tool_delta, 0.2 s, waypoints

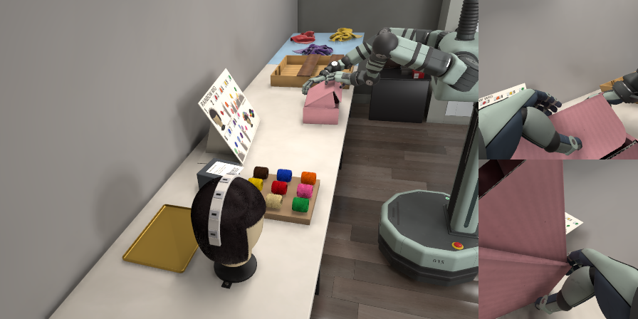R 322 723 1812, -35 85 -40, -83 -48 -29, 61, tips 12 3 105, 17 78 105, 3 76 106, -10 77 102. L 407 623 1690, -29 69 67, 85 50 -16, 59, tips 13 -3 104, 18 -74 105, 4 -75 105, -11 -75 102. Base. Camera 769, -4 51 86, 100 8 0

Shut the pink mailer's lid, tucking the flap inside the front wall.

R500499500500500500499t500500500i501498500r500499500 L498500502499499499498t498498500i500500500m500500500r500500500 B500500500
